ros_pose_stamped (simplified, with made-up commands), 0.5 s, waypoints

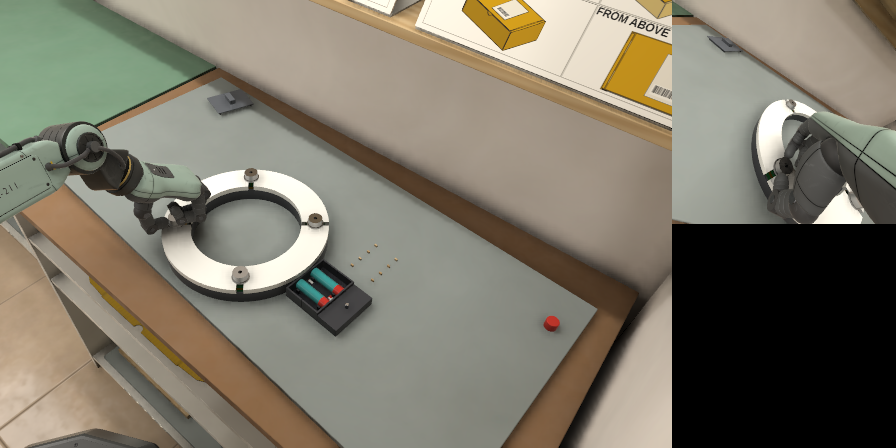R 483 88 808, -1 -1 -100, 98 -20 0, 16, tips 23 32 128, 23 81 131, 8 53 89, -14 48 79. Base. Camera 168 -549 1510, 53 45 -72, 68 -73 5
pose: {position: {x: 0.4830, y: 0.0876, z: 0.8082}, orientation: {x: 0.773, y: 0.634, z: -0.004, w: 0.000}}
gripper: {position: 0.0158}
thumb: {thumb_x: 0.0226, thumb_y: 0.0320, thumb_z: 0.1285}
index: {index_x: 0.0232, index_y: 0.0811, index_z: 0.1309}
middle: {middle_x: 0.0082, middle_y: 0.0526, middle_z: 0.0891}
ring: {ring_x: -0.0136, ring_y: 0.0481, ring_z: 0.0791}
base: {forward: 0.0000, left: 0.0000, turn_left: 0.000}

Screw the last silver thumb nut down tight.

pose: {position: {x: 0.4853, y: 0.0880, z: 0.8081}, orientation: {x: 0.632, y: 0.775, z: 0.001, w: 0.001}}
gripper: {position: 0.0155}
thumb: {thumb_x: 0.0226, thumb_y: 0.0322, thumb_z: 0.1291}
index: {index_x: 0.0233, index_y: 0.0812, index_z: 0.1309}
middle: {middle_x: 0.0082, middle_y: 0.0521, middle_z: 0.0885}
ring: {ring_x: -0.0136, ring_y: 0.0481, ring_z: 0.0802}
